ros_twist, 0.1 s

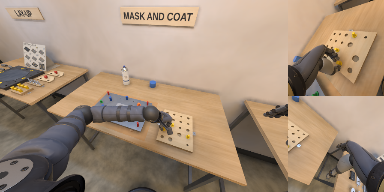R 460 -370 278, 0 0 -100, 100 0 0, 96, tips 15 -12 123, 21 106 124, 4 106 125, -13 107 122, -28 104 102. L 482 9 49, 0 -1 -100, -81 58 0, 19, tips 15 -30 124, 24 -63 126, 6 -63 125, -10 -40 66, -22 -39 60. Base. Head 18 41. Camera 130 26 594, 71 23 -66, 31 -95 0

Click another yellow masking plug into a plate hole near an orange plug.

right_twist: {linear: {x: 0.000, y: 0.000, z: 0.000}, angular: {x: 0.00, y: 0.00, z: 0.00}}
right_gripper: {position: 0.096}
right_thumb: {thumb_x: 0.000, thumb_y: 0.000, thumb_z: 0.000}
right_index: {index_x: 0.000, index_y: 0.000, index_z: 0.000}
right_middle: {middle_x: 0.000, middle_y: 0.000, middle_z: 0.000}
right_ring: {ring_x: 0.000, ring_y: 0.000, ring_z: 0.000}
right_little: {little_x: 0.000, little_y: 0.000, little_z: 0.000}
left_twist: {linear: {x: 0.004, y: -0.005, z: -0.013}, angular: {x: 0.00, y: 0.00, z: 0.00}}
left_gripper: {position: 0.019}
left_thumb: {thumb_x: 0.000, thumb_y: 0.000, thumb_z: 0.000}
left_index: {index_x: 0.000, index_y: 0.000, index_z: 0.000}
left_middle: {middle_x: 0.000, middle_y: 0.000, middle_z: 0.000}
left_ring: {ring_x: 0.000, ring_y: 0.000, ring_z: 0.000}
left_little: {little_x: 0.000, little_y: 0.000, little_z: 0.000}
cmd_vel: {linear: {x: 0.000, y: 0.000}, angular: {z: 0.00}}
head: {pan: 0.00, tilt: 0.00}
